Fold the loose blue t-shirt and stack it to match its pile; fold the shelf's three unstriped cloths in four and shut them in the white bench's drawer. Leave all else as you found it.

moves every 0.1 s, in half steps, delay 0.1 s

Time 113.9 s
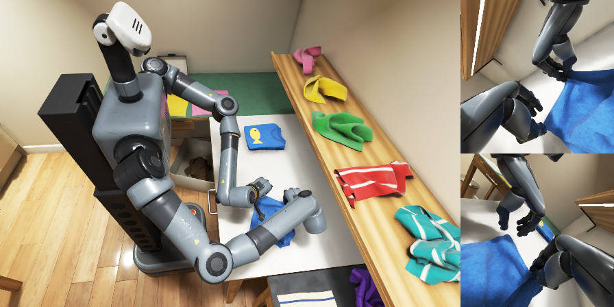C551 R566709358507597522481479596000t512541622i524549624m506554626r487547621e492652289 L539707367507597522430521431035t516480623i526427626m506430625r485429621e497638424

R507522511487500504500 L505512507487496504500i500498499
R508524513487500504500 L505512507486496502500m500498500
R507524511487498504500 L503512508486494502500t500499500i500501500
R507522511487498504500 L503514508487494504500t500499500
R505522511488498502500 L503512506487496504500
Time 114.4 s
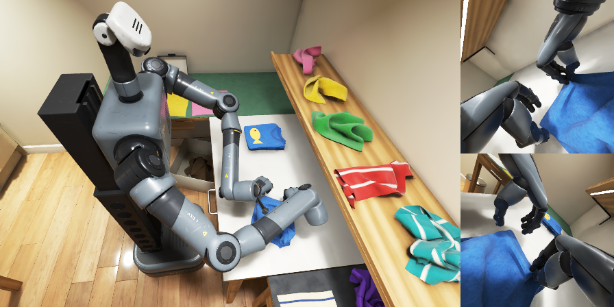C551 R567715361502599510480490598000t512541622i524548624m506554626r487547621e497652296 L540711368503599510433509426043t517483623i526424625m506424625r485424621e497641430

R505520509488498502500 L503510504488496502500
R505516509490498503500 L503510504490496503500
R505514507492498503500 L503508504492498503500
L501506504
R500502502498500500500
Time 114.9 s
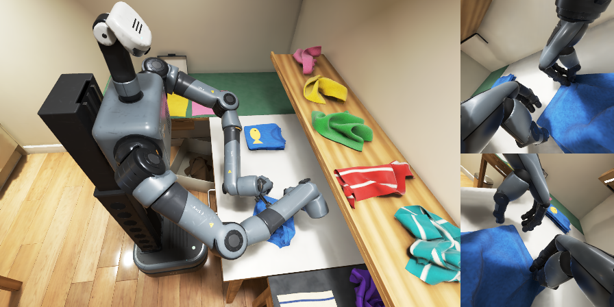C551 R569720363500600501479499598000t512541622i524548624m506554626r487547621e501652302 L541713369500600500435500424042t517483623i526424625m506424625r485424621e497642434

hold
hold
hold
L500500500
L501506494
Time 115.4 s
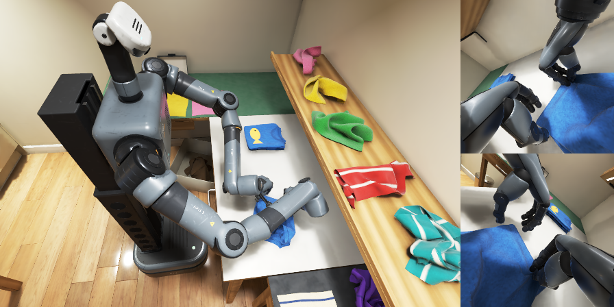C551 R568720363500600500479500598000t512541622i524548624m506554626r487547621e501652301 L541714369500600500435500424042t517483623i526424625m506424625r485424621e497642434

L502512486
L502520484
L502524482498500500500
L502526486
L501526490
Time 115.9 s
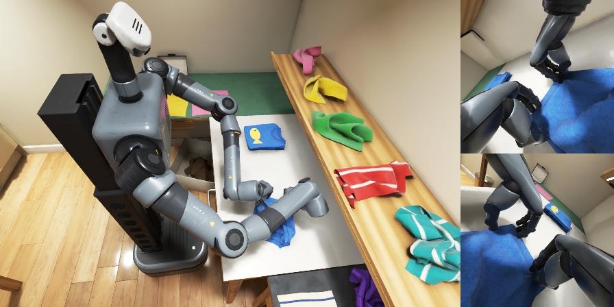C551 R568720363500600500479500598000t512541622i524548624m506554626r487547621e500652301 L541719365500600500435500424042t517483623i526424625m506424625r485424621e495645429

L501528494
L500526496
L498520498
L498514498i500499500
L500512498
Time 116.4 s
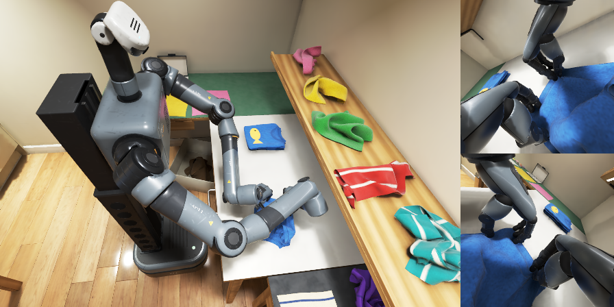C551 R568720363500600500479500598000t512541622i524548624m506554626r487547621e501652302 L541722365501600500435501424042t516483623i526424625m506424624r485424621e494646426

R504504499 L500510498t501500500
Lm500500501
L498508500
hold
hold
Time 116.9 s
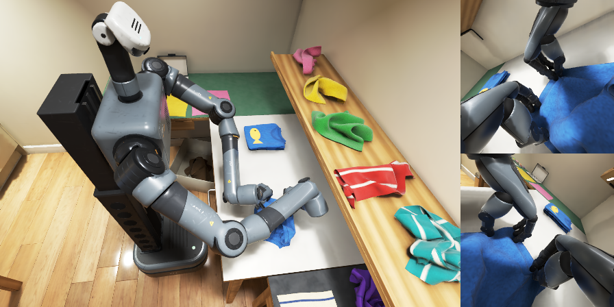C551 R568720363500600500479500598000t512541622i524548624m506554626r487547621e501652302 L541722365501600500435501424042t517482623i526424625m506424624r485424621e494646427

Lt500497500i500504500m500504500r500504500
L500508498t500495500i500505500m500505500r500505500
Lr500505500
Lt500496500i500505500m500504500r500505500
L498506500t500496500i500505500m500504500r500505500
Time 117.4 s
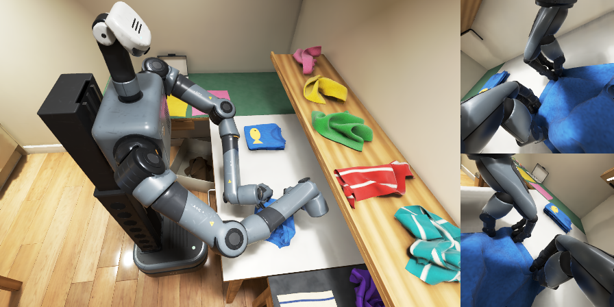C551 R568720363500600500479500598000t512541622i524548624m506554626r487547621e501652302 L542722365501600500435501424035t517479623i526428625m506428624r485430621e494646427

Lt500496500i500505500m500504500r500505500
L498508500t500496500i499506500m500504501r500505500
Lt500495500i499506500m500504501r500505500
Lt500495500i499506500m500504501r500505500
Lt500495500i499507499m500505500r500505500
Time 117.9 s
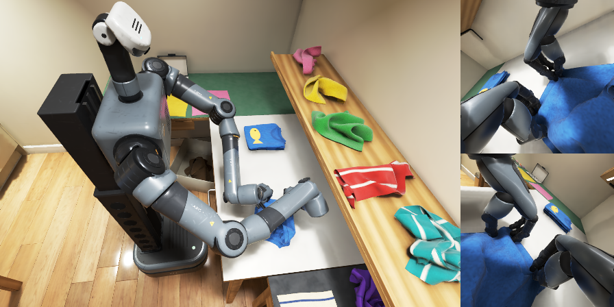C551 R568720363500600500479500598000t512541622i524548624m506554626r487547621e501652302 L542721365501600500435501424025t517475624i525433625m506433625r486437621e494646427

Lt500495500i499508499m500506500r500505500
Lt500494500m500506500r500505500
Lt500494500i499506500m500505500r500506500
Lt500493500i499506500m500505500r501506500
Lt500493500i499507500m500506500r501506500
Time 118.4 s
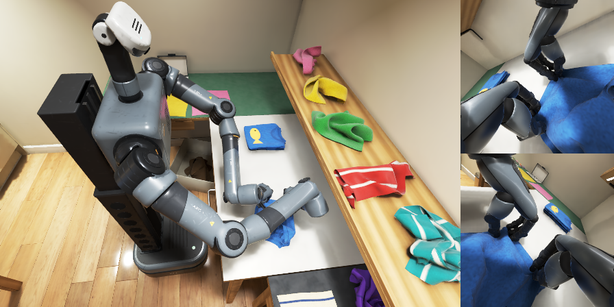C551 R568720363500600500479500598000t512541622i524548624m506554626r487547621e501652302 L542721365501600500435500424014t517470624i525439626m506439625r487445621e494646427

L496508500t500492499i500503499m500506500r501506500
Lt500496499m500506500r501506499
L498508500m500506500
Lt501493498i500505499m500502499r500500499
Lt502478493i499513496m500505497r500498500
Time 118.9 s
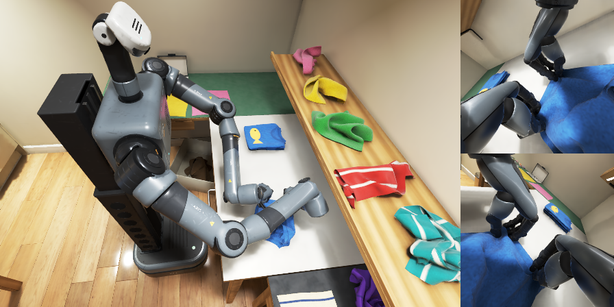C551 R568720363500600500479500598000t512541622i524548624m506554626r487547621e501652302 L542721365501600500435500424008t516468624i525441625m506445626r487452621e494646427

Lt504465485i498520492m500509494
Lt506460480i498523489m500512494
Lt506462480
Li498523489
Lr500501500
L498508500i498524489
Lm500513494
hold
Lt506462480
hold
hold
hold
Lr500501500
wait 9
R498494500502500500500 L496502503502500500500
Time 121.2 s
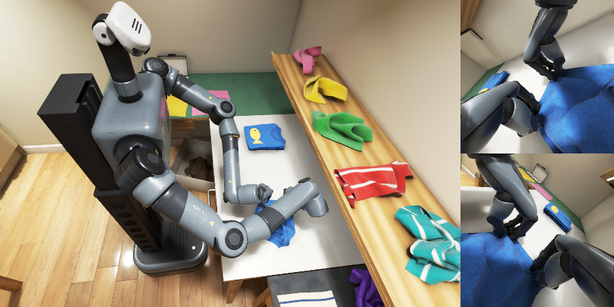C551 R568720363500600500479500598000t512541622i524548624m506554626r487547621e501652302 L542721364501600500435500424003t517462623i524442625m506444625r487451621e494646427

R494486497506500499500 L491492505506502501500
R490480497508500497500 L489484507508502499500
R488476497508500497500 L489478507510502499500m500514493
R488474497508500497500 L489472507510502497500
R488472497510500497500e487492472 L487470506510504497500
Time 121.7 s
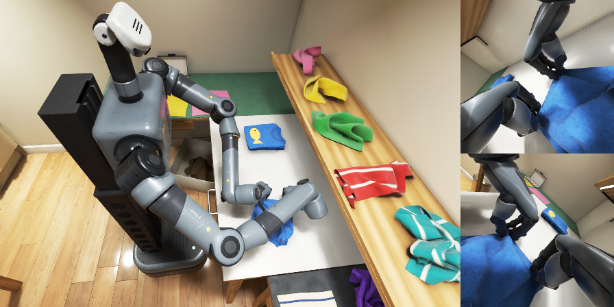C551 R566715362502600507479493597000t512541622i524548624m506554626r487547621e497652295 L539717366502600507434507425002t517462623i524442625m506444625r487451621e495645427

R486472496510500497500 L489470507510504497500
R486474496510500497500 L489470507512502500500
R488474497510500497500 L489472507512502500500
R488476497508498497500 L489474505510502497500e504484497
R490480497508498499500 L491478505508502497500e506480497
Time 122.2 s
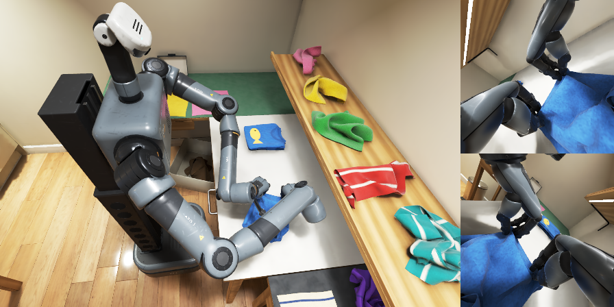C551 R563707362505598517478485596000t512541622i524548624m506554626r487547621e493650289 L536708368504598517432516428002t517462623i524442625m506444625r487451621e497641427

R492484497506500499500 L491482505506502499500e506480497
R496492500 L496490503e504488499
R500496502502500500500
hold
R500500500
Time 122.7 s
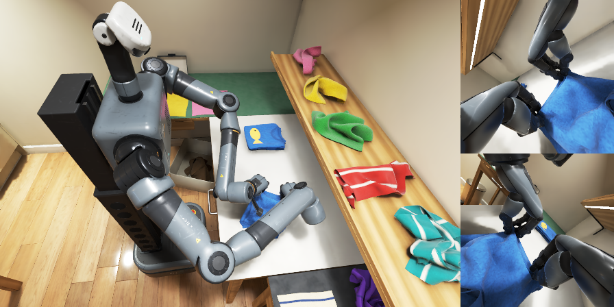C551 R562705362505598520478482596000t512541622i524548624m506554626r487547621e492650287 L535706369505598520432518429002t517462623i524442626m506444625r487451621e498638427

hold
hold
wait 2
R496494500502504498500 L498492504502504500500e506488503
R490486501504508497500 L493484507504508499500e509476507
R486482500506510497500 L491480511506510497500e511470509
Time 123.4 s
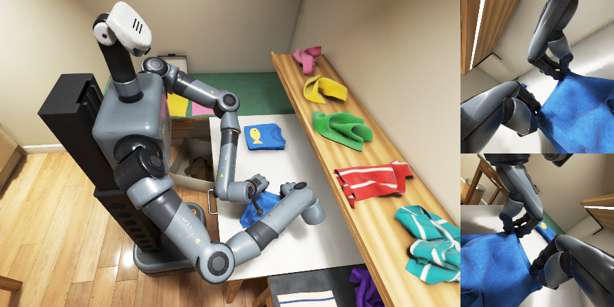C551 R561704362507598521479481596000t512541622i524548624m506554626r487547621e490650285 L535705369506598521430519431002t517462623i524442626m506444625r487451621e499636428

R486480502506512497500 L490478513506510497500i498525488e511468509
R486478502506514497500 L492478515506512497500e511462509
R485476504506514497500 L494476517508514497500e511452505
R485476506508514497500 L492474517508514497500e511442507
R483476508508514497500 L492472519508514497500e509444509
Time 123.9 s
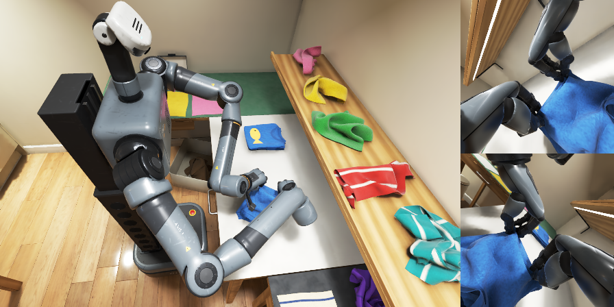C551 R557698363512596526491475596000t512541622i524549624m506554626r487547621e483649278 L533699373512596526423526441002t517461623i524442626m506443625r487451621e502624430

R483474510509516495500 L491470521509516495500e506456515
R483472510509516495500 L493472523509516495500e504462517
R482472512511518495500 L493472525510516497500
R484472514511518495500e482494486 L493470527510518497500e502452516
R484472514509518493500e476490479 L492468529509518495500e499438512
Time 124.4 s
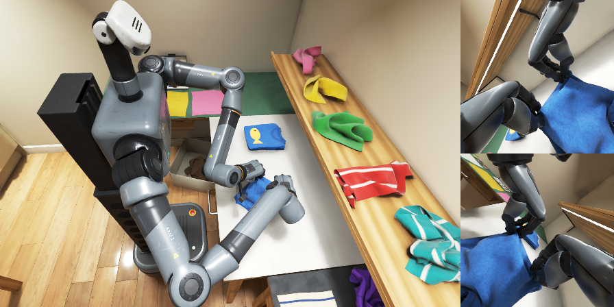C551 R553691366521593531505467594000t513541622i524549624m506554626r487547621e475646272 L531691380520593532416533456002t517461623i524442626m506443626r487451621e503611435

R486470516509518493500e476486481 L494468530509518493500e495430507
R486468518511518491500e478486485 L494466533509516491500e491430505
R483468522509518491500e479494487 L496466536509516491500e490440513
R483466526509518491500 L497464540509518491500
R484464530509516489500 L499464542509518491500
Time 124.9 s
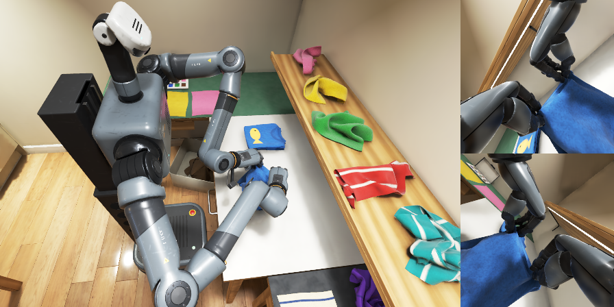C551 R549682371533588534518459589000t513542622i524549624m506554626r487547621e469644268 L530682389533588535413543474002t518461623i525442626m506443626r487451621e500594439

R486464534509516489500 L499464542509516491500
R486466534509518489500 L499464542509516489500
R488466533509520489500 L498468544509518489500
R488468535507520489500 L500470546509518489500
R489472539508518487500 L502474549509518489500
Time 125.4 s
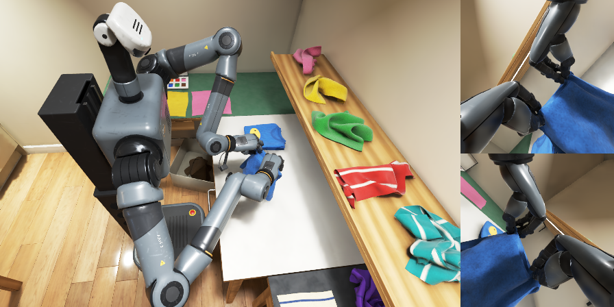C551 R546672380547581535528449581000t513542622i524549624m506554626r487547621e461664277 L530672401547581535415553494002t518461623i525441626m506443626r487451621e496583449

R491478539507518489500 L502478551509516491500i498526488
R491484539507518489500 L502484551507516491500
R493488539508516487500 L502488549507516489500e484490544
R493492541506514487500 L502490549506514487500e487506553
R495492544506514487500 L504494549506512487500r500501500e487510555
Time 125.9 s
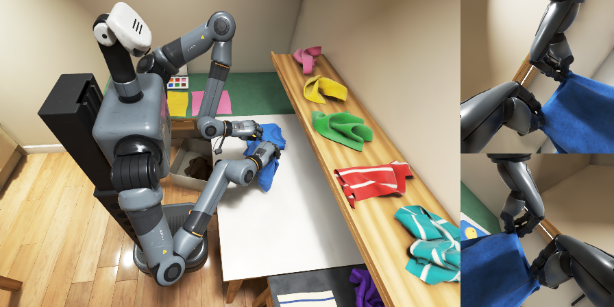C551 R543667391561572533534439572000t513542622i524549624m506554626r487547621e454682297 L531666414561572533422561511001t518460623i525441626m506443626r487451621e490578461

R497494542506512487500 L506496549505510489500e483512558
R497494542504512486500 L506496549503510488500e473534587
R497496542503512488500 L506496547503512488500e460552608
R498496544503512488500 L508496549505512489500e446550606
R498496546503510488500e478512562 L508496549503510488500e443542588
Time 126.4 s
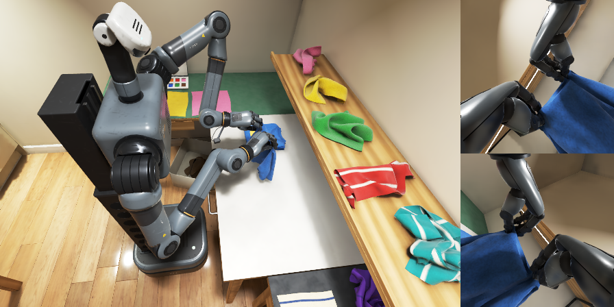C551 R543665403572563528535432565000t513542622i524549624m506554626r487547621e445690318 L533665427572564528430568522001t518460623i525441626m506443626r487452621e481588485

R499498542503510488500e486508549 L508498545503510488500e441532571
R499498536505510489500e489504543 L509498541503510488500e442524557
R501498536505508491500e491502539 L509498539503510490500e446518546
R501498536503508490500e496500536 L509498537503508490500e451512536
R501500536503508492500e498500532 L509500537503508492500e456510531
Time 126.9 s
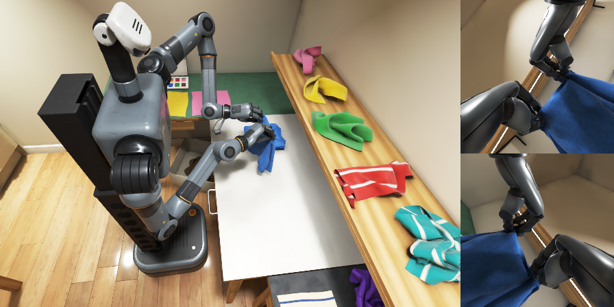C551 R543664414580555523533427559000t513543622i524549624m506554626r487547621e443691330 L535664439580555524440574531001t518460623i525441626m506443626r487452621e466594500

R502502532503506492500e503500527 L510500533503508492500e456512527
R501500526503506492500e506500519 L507500527503506494500e461512523
R500500514 L504500517
L501500506500502498500
R500500498
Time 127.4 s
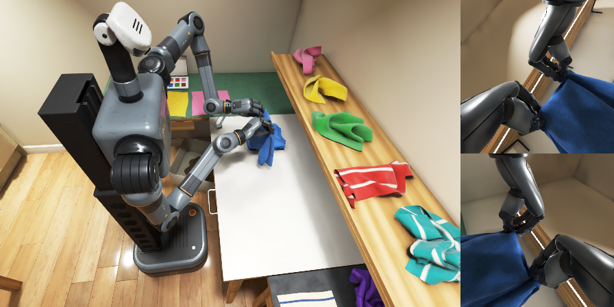C551 R543663421584550520532424556000t513543622i524549624m506554626r487547621e443691334 L537664447584550521445576535001t519460623i525441626m506443626r487452621e458596504

hold
hold
hold
hold
hold
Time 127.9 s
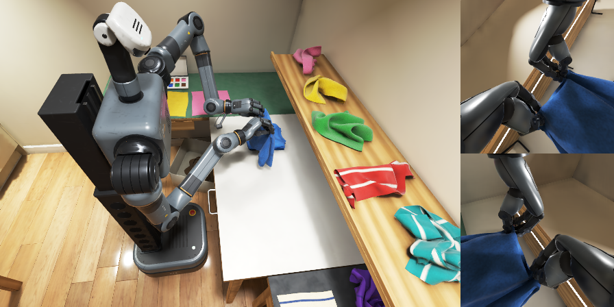C551 R543664421584550520532424556000t513543622i524549624m506554626r487547621e443691334 L537664447584550521446576535001t519460623i525441626m506443626r487452621e458596504

hold
hold
hold
hold
hold
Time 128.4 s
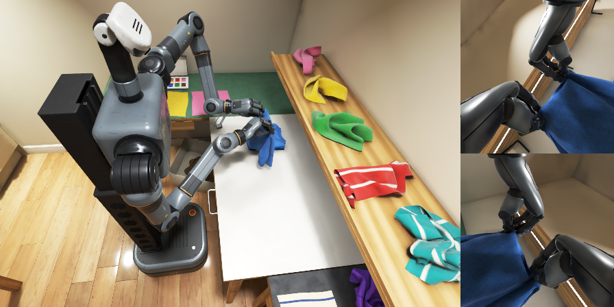C551 R543664421584550520532424556000t513543622i524549624m506554626r487547621e443691334 L537664446584550521446576535001t519460623i525441626m506443626r487452621e458596504

hold
hold
hold
hold
hold
